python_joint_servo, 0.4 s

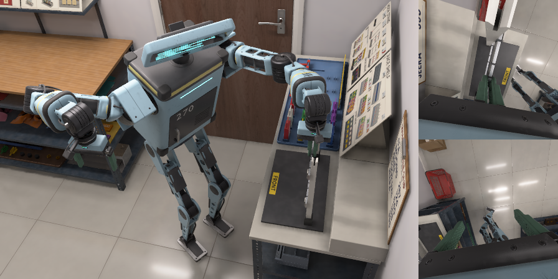R joints 60 128 -20 114 127 -103 62, 219 -508 435, 0 -1 -100, -82 -57 1, 110. L joints 118 7 -88 41 97 -96 -22, 636 96 310, 4 -7 -100, -85 -53 0, 5. Torso joints 474. Base. Camera 1230 -805 1448, -57 43 -70, 68 73 -10
right.servo_j([1.053, 2.232, -0.351, 1.988, 2.212, -1.798, 1.090])
right.gripper.move(0.110)
left.servo_j([2.068, 0.116, -1.540, 0.723, 1.693, -1.677, -0.386])
left.gripper.move(0.005)
torso.move(0.474)
base.move(0.000, 0.000, 0.000)

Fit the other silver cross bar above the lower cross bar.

right.servo_j([1.054, 2.232, -0.352, 1.988, 2.212, -1.798, 1.089])
left.servo_j([2.066, 0.124, -1.540, 0.738, 1.692, -1.674, -0.380])
left.gripper.move(0.018)
